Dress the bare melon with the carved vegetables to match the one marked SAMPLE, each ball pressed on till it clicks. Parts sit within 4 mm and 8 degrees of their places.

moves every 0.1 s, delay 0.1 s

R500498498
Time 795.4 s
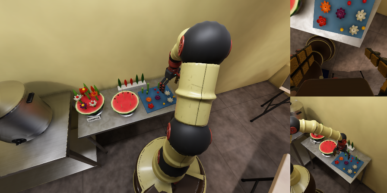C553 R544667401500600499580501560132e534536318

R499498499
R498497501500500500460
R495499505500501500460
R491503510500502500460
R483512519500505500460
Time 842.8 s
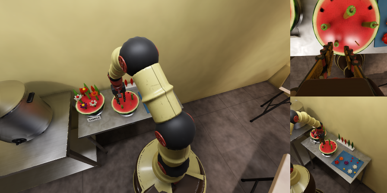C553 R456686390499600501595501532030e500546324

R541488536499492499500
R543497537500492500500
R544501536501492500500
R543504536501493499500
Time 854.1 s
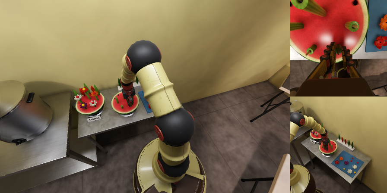C553 R470706391501600501594499533014e499555333

hold
R501499499500500500512
hold
hold
hold
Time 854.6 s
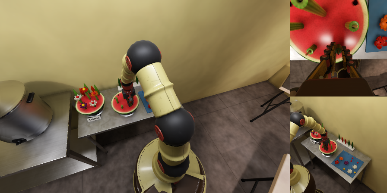C553 R470706391500600501594499533018e499555333

hold
hold
hold
hold
R501496500
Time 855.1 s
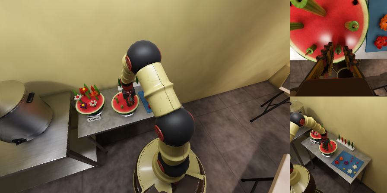C553 R470706391500600501594499533026e499555333

R501493500
R500484499
R500475499500501500497
R500463500500503500500
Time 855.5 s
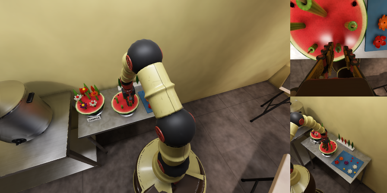C553 R469701391500600501595499532026e501551330

R500457501500507500500
R499458504500512500500
R498463506499517500500
R495467510499519500500
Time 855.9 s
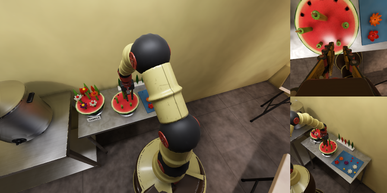C553 R469684393500600501599499516023e504544323

R493470515499519500500
R491475519500519500500
R489479524500519501500
R487486527500519501500
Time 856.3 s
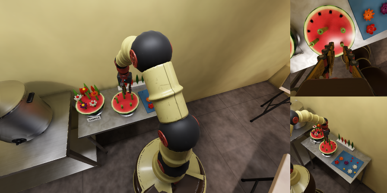C553 R465673401500600501599500488023e504544324

R487492529500519500500
R486498529500519500500
R486501529500518501500
R486505529500518501500
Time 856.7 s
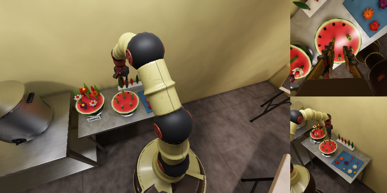C553 R458672415500600500591500458023e500550333

R486506529501519500500
R487509528501519500500
R486509528501519501500
R487510528501519501500
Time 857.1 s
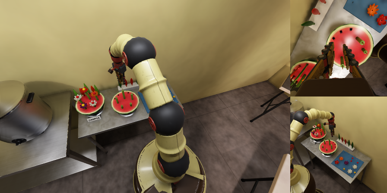C553 R452676426501600499577499436023e495559343

R487511527501519500500
R487512527501518500500
R486512527501518501500
R487511527501519501500
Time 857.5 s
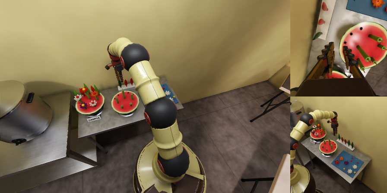C553 R445682440501600499554499416024e490570352

R487512527501519501500
R487512527501518501500
R487511526501516500500
R489508522501510500500
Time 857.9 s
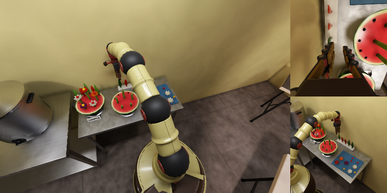C553 R440687451501600499531499405023e486584361

R491504517
R495501509
R498499503
R500498500
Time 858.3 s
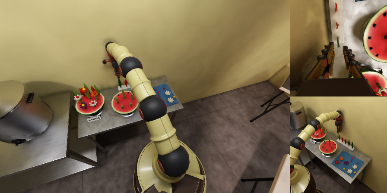C553 R438689455501600500530499405023e484592364

hold
hold
hold
hold
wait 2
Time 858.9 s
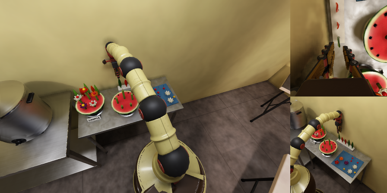C553 R438689456500600500530500405023e484592364

R500503497
R500510498
R500519498
R501524499
R501526498
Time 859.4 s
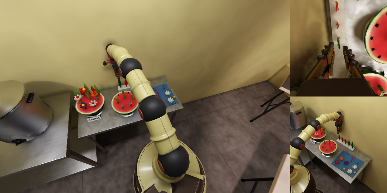C553 R437695455501600500530500405023e483596366

R501524498
R501520498
R501515499
R501511498
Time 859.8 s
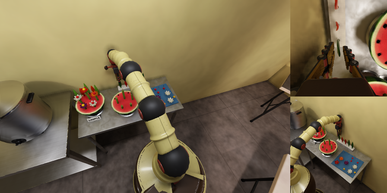C553 R437705455501600500530500405023e483600367

R501507498
R500502499
hold
hold
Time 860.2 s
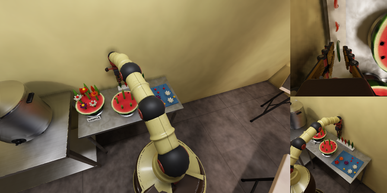C553 R437709455500600500530500405023e482602367

R501498498500500500476
R501498498
hold
hold
hold
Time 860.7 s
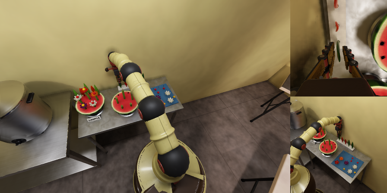C553 R437709455501600500530500405016e482602367

hold
hold
hold
hold
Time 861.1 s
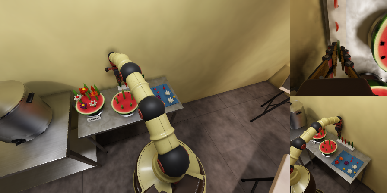C553 R437709455500600500530500405006e482602367

hold
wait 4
R501497498
hold
hold
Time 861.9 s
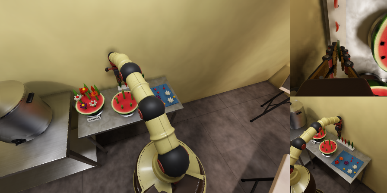C553 R438708455500600500530500405006e483601367

hold
R501496498
R501493498
R501484498
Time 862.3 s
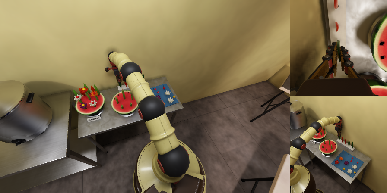C553 R438707455500600500530500405006e483601367

R500476498500499500500
R500470496500493500500
R500470493500485500500
R499474490500475500500
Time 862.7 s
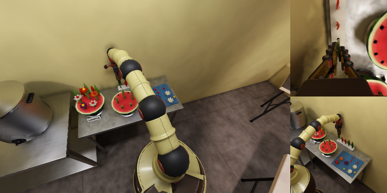C553 R437695454500600500544500410006e483594364

R498480487500468500500
R498485484500464500500
R498486483500463499500
R498486482500464499500
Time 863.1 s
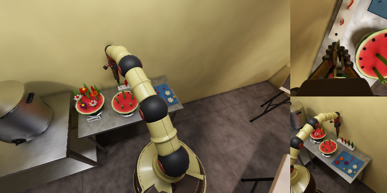C553 R436690448500600501580500440006e484585360

R498486482499464500500
R498488481499464500500
R498489481500464500500
R498489481500463499500
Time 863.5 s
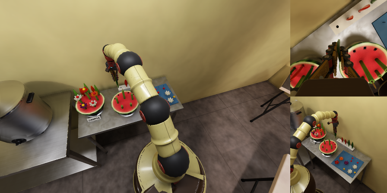C553 R435686441500600501599500489006e484577355

R498490480500463499500
R498491479499464500500
R498491480499464500500
R498491481500464500500
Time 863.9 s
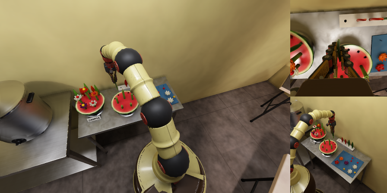C553 R434682433500600500591500543006e485571350

R498493480500464500500
R498493479500463499500
R498494479500463499500
R498494480500464500500
